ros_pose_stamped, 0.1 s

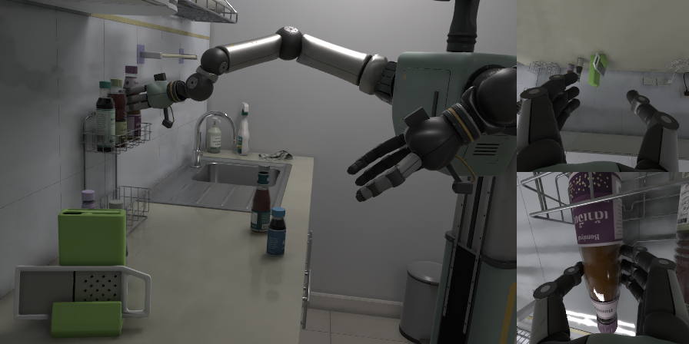R 806 -437 357, 78 -57 -25, 59 80 1, 48, tips 0 -33 144, 23 33 147, 0 32 147, -23 25 146. L 449 381 323, 70 -32 -64, 41 91 0, 72, tips 0 46 145, 23 -45 147, 0 -44 147, -23 -44 147. Base. Camera 797 1054 502, -25 -94 -22, -97 24 6
right_pose: {position: {x: 0.8062, y: -0.4374, z: 0.3569}, orientation: {x: 0.249, y: 0.750, z: -0.189, w: 0.583}}
right_gripper: {position: 0.0475}
right_thumb: {thumb_x: 0.0000, thumb_y: -0.0334, thumb_z: 0.1444}
right_index: {index_x: 0.0230, index_y: 0.0329, index_z: 0.1470}
right_middle: {middle_x: 0.0000, middle_y: 0.0319, middle_z: 0.1467}
right_ring: {ring_x: -0.0230, ring_y: 0.0254, ring_z: 0.1463}
left_pose: {position: {x: 0.4495, y: 0.3805, z: 0.3227}, orientation: {x: 0.192, y: 0.885, z: -0.089, w: 0.414}}
left_gripper: {position: 0.0721}
left_thumb: {thumb_x: 0.0000, thumb_y: 0.0461, thumb_z: 0.1448}
left_index: {index_x: 0.0230, index_y: -0.0446, index_z: 0.1467}
left_middle: {middle_x: 0.0000, middle_y: -0.0437, middle_z: 0.1467}
left_ring: {ring_x: -0.0230, ring_y: -0.0437, ring_z: 0.1468}
base: {forward: 0.0000, left: 0.0000, turn_left: 0.000}

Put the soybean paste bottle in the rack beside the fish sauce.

right_pose: {position: {x: 0.8075, y: -0.4376, z: 0.3571}, orientation: {x: 0.249, y: 0.751, z: -0.189, w: 0.582}}
right_gripper: {position: 0.0481}
right_thumb: {thumb_x: 0.0000, thumb_y: -0.0336, thumb_z: 0.1444}
right_index: {index_x: 0.0230, index_y: 0.0335, index_z: 0.1469}
right_middle: {middle_x: 0.0000, middle_y: 0.0324, middle_z: 0.1466}
right_ring: {ring_x: -0.0230, ring_y: 0.0259, ring_z: 0.1461}
left_pose: {position: {x: 0.4497, y: 0.3804, z: 0.3228}, orientation: {x: 0.192, y: 0.886, z: -0.088, w: 0.414}}
left_gripper: {position: 0.0726}
left_thumb: {thumb_x: 0.0000, thumb_y: 0.0460, thumb_z: 0.1448}
left_index: {index_x: 0.0230, index_y: -0.0450, index_z: 0.1462}
left_middle: {middle_x: 0.0000, middle_y: -0.0440, middle_z: 0.1467}
left_ring: {ring_x: -0.0230, ring_y: -0.0445, ring_z: 0.1468}
